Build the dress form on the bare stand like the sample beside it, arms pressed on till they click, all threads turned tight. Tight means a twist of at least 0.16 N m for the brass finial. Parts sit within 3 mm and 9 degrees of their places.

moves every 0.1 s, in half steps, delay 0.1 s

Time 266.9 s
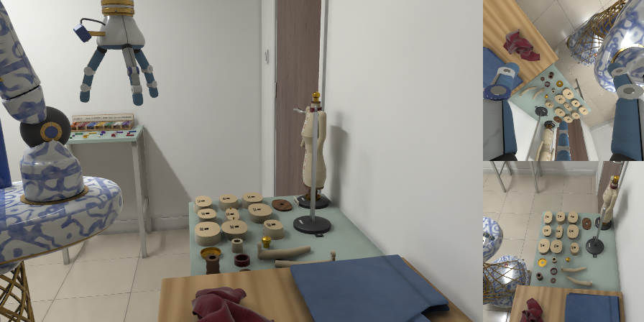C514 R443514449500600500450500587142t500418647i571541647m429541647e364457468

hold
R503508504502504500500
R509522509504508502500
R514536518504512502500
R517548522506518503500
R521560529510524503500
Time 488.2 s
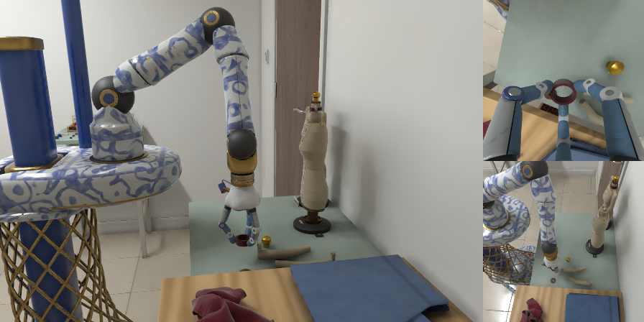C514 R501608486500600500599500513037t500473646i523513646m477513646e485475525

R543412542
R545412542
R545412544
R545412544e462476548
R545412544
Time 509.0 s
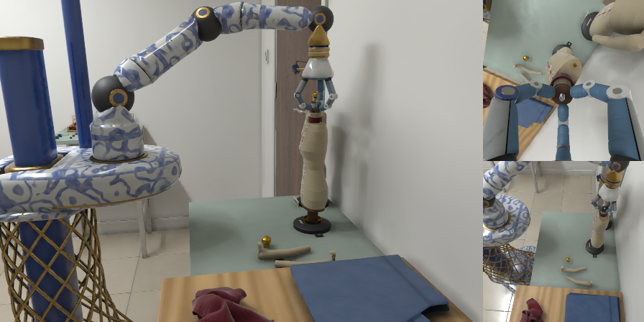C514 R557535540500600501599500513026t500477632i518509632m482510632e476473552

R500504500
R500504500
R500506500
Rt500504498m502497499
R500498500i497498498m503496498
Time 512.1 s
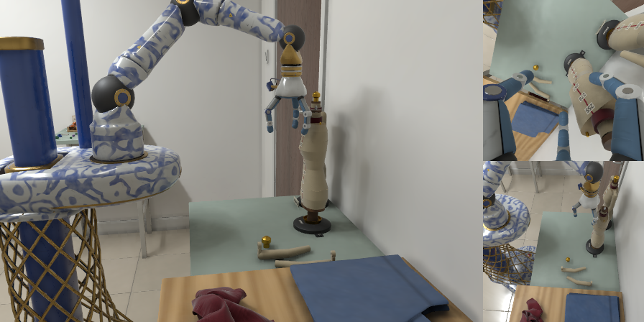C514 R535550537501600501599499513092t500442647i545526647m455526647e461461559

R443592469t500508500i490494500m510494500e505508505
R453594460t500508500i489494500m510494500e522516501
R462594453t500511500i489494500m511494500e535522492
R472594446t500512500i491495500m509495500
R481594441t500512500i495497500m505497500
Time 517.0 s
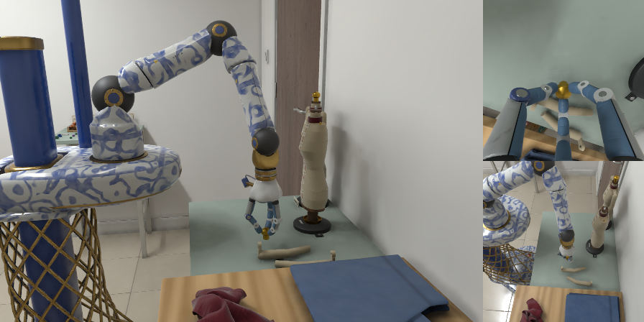C514 R517612507500600500599500513021t500481646i516509647m484509647e486482542

R522400519e456450533
R529396524e456454533
R531394526e456460529
R533392526e457462521
R533394526e460466515
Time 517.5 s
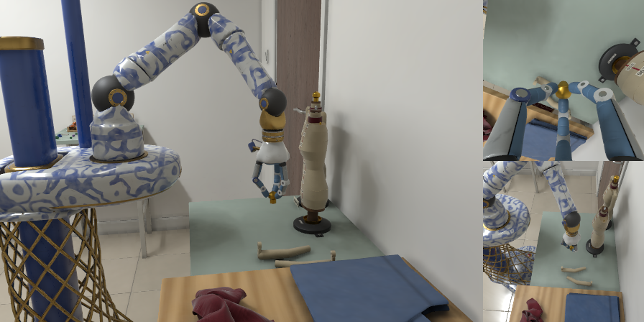C514 R523586512501600500599499513021t500481646i516509647m484509647e474469550

R533394526e464470512
R533392526e469474508
R533392526e473478503
R533394526e480482499
R533394528e484486496
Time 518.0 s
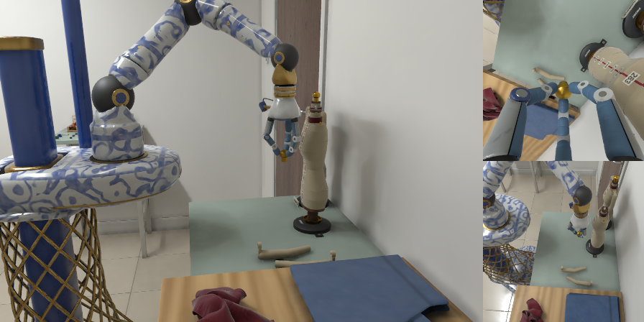C514 R531557519500600500599500513021t500481646i516509647m484509647e465461553

R533394528e491490495
R535394527e499494492
R537398529e507500491
R540414533e519512490
R547436540e533524492
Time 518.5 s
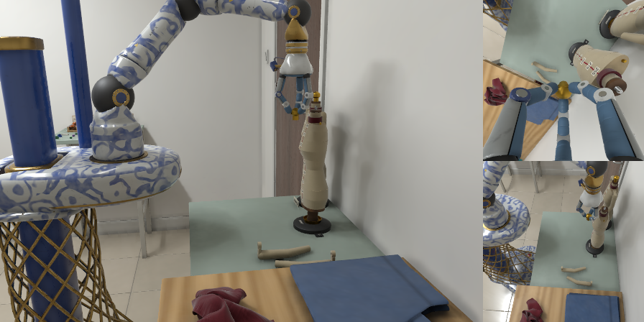C514 R540529526500600499599500513021t500481646i516508647m484509647e462459552

R555468545
R559494548
R553508543
R542508535
R522506519
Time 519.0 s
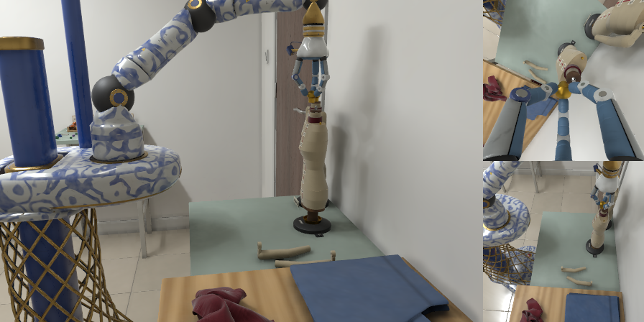C514 R553521537500600499599500513021t500481646i516508647m484509647e473468550

R507502507
hold
Ri486494493m513492493
hold
R500504500
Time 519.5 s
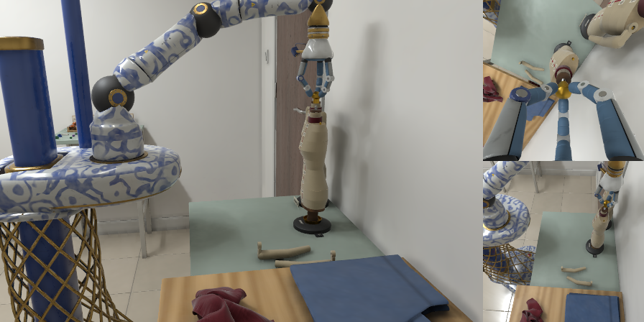C514 R556522540500600500599500513021t500481646i516509647m484509647e476470549

R500508500502500500500
R500512500
R500510498
R500508500
R500506500
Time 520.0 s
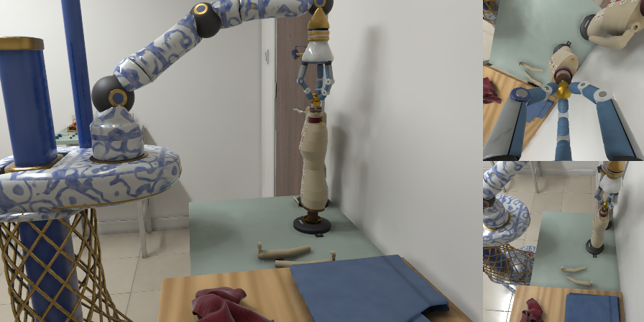C514 R556524540500600501599500513021t500481646i516509647m484509647e476471549

R500504500
R500504500
R500504500
R500504498
hold
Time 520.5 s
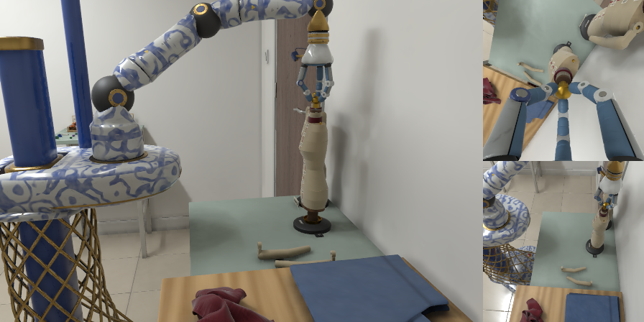C514 R556526540500600501599500513021t500481646i516509647m484509647e476471550

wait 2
R502504500500506500500
R502504498500540500500
R500504498500580500500
R500504498500600502500e504514517
R500504498500604502500
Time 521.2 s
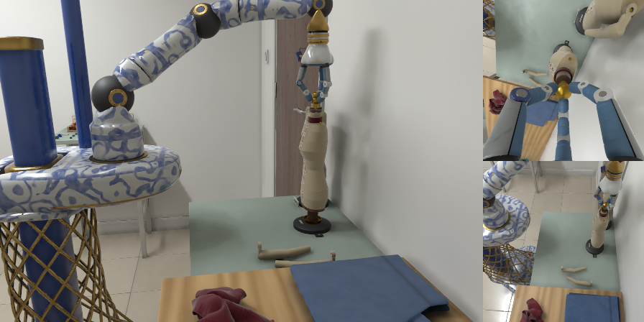C514 R556526540500600500599500485021t500481646i516509647m484509647e475471551

R500504498500604502500
R500504498500604500500
R500504498500604500500
R500504498500604500500e504516515
R500504498500604502500
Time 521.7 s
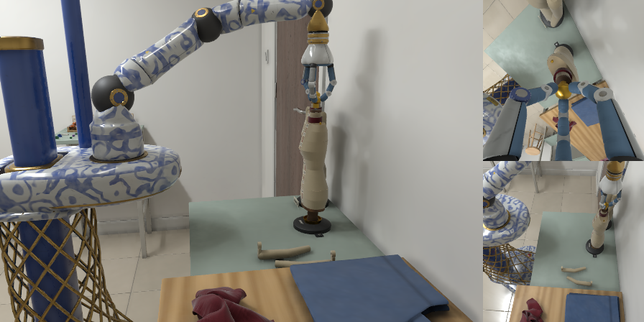C514 R556526540500600500546500411021t500481646i516508647m484509647e476474554

R500504500500604502500
R498504500500602500500
R498504500500604500500
R500504500500604502500e505516511
R500504498500604502500
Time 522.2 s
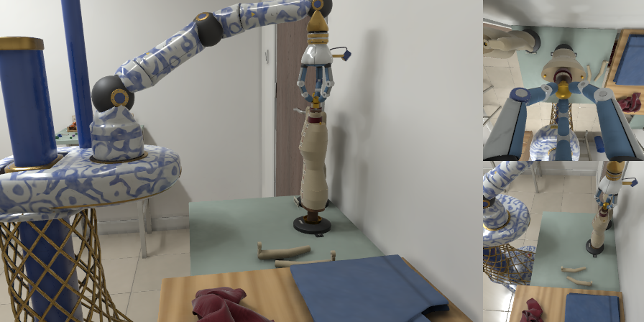C514 R556526540501600500465500406021t500481646i516508646m484509646e477477556

R500504500500604500500
R500504500500604500500
R500504500502604502500e505518507
R500504500502596502500
R500504500500562500500
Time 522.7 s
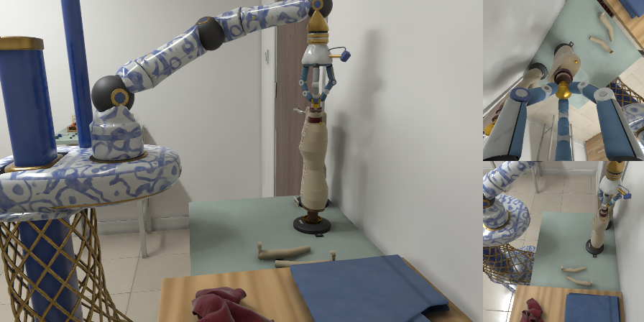C514 R556526540500600500401500483021t500481646i516508646m484509647e478480558

hold
hold
hold
R500500500
hold
hold
hold
R500500500
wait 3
Rt500508497i490496496m509494496
Rt500502499i497499499m503498499
Rt500499500i501500500m499500500
Rt500499500i501501500m499501500
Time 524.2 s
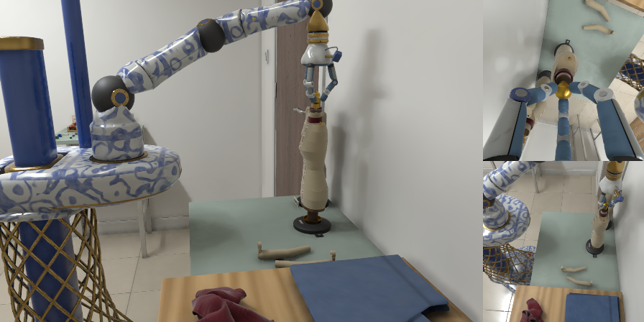C514 R556526540501600500400501510023t500480647i517509647m483510647e478481559

Rt500498500i501501500m499501500
Rt500498500i502501500m498501500
Rt500495500i504503500m495503500
Rt500496500m496502500
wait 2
R500500500500490500500
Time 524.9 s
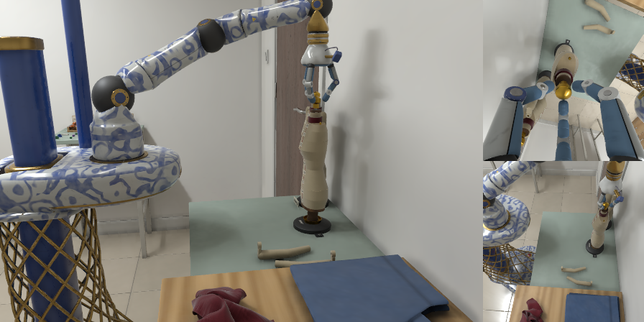C514 R556526540501600500400500510034t500475647i521512647m478513647e478481559

R500502500500450500500
R498504500500412500500
R498502500500392500500
R500500502500390500500e497492496
R500500500500390498500
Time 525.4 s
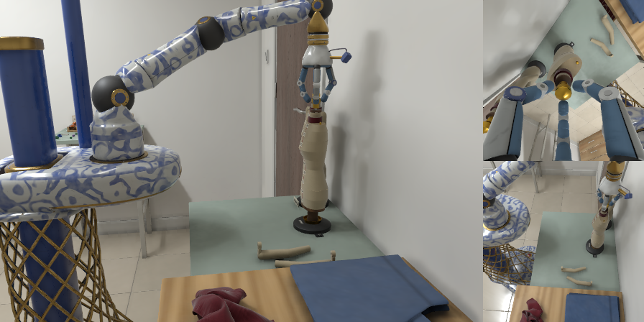C514 R556526540500600500410500457035t500475647i522513647m478513647e478479557

R500500500500390498500
R498498500500388500500
R500498500500388500500e497492490
R500500500500388498500
R500500500500390498500
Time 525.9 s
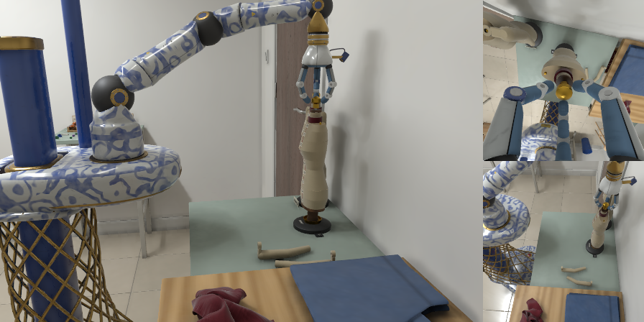C514 R556526540500600500489500401035t500475647i522513647m478513647e477476555

R500498500500390498500e497492492
R500498500500390500500
R500500500500390500500
R500500498500390500500
R500500498500388498500
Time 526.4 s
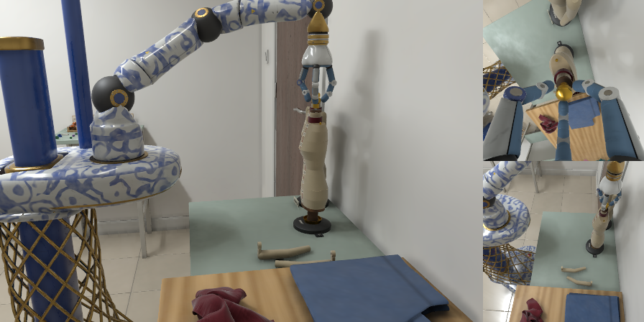C514 R556526540500600500572500430035t500475647i522513647m478513647e476473553

R500500500500388498500e495490493
R498498500500388498500
R500498502500390500500
R500500500498390500500
R500500500498388498500
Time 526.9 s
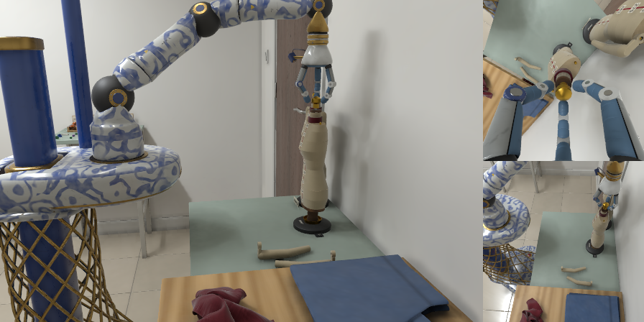C514 R556526540500600501594500534035t500475647i522513647m478513647e475470549

R498498500500388498500e497490492
R498498500500390500500
R500500500500390500500
R500500498500388500500
R500500500500390498500
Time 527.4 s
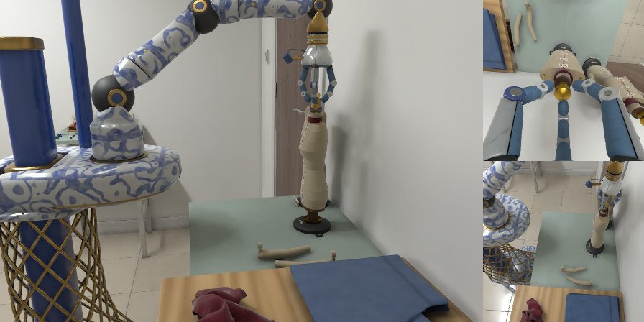C514 R556526540500600501520499598035t500475647i522513647m478513647e475467546

R500500500498390498500
R500498500498388498500e499494490
R500498500500390500500
R500500500500390500500
R500500500500400500500
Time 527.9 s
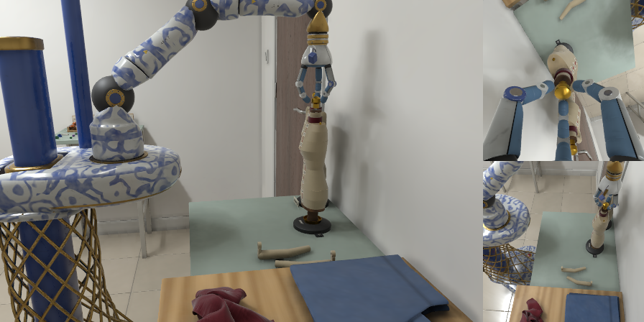C514 R556526540500600500434500575035t500475647i522513647m478513647e474466542

R500498500500440498500
R500498500500478498500
hold
hold
Rt500503500i496498500m504498500
